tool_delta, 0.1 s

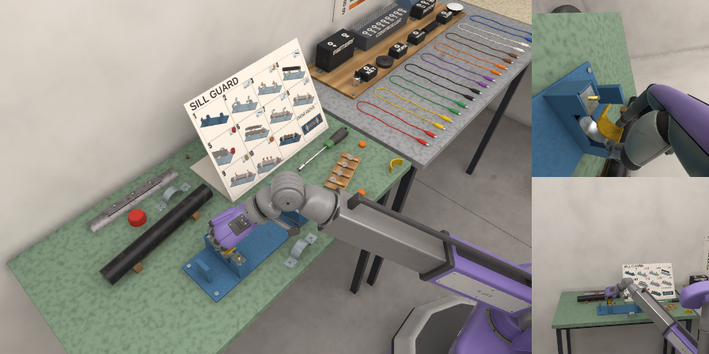R -128 848 549, -46 79 41, -68 -2 -73, 4, tips 15 30 122, 15 64 122, 7 33 71, -8 28 64, -17 31 57. Base. Camera 929, -2 75 66, 100 2 0

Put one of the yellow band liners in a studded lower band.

R506499508500509501496t501509498i501492498m500500500r500500499l501500501 B500500500
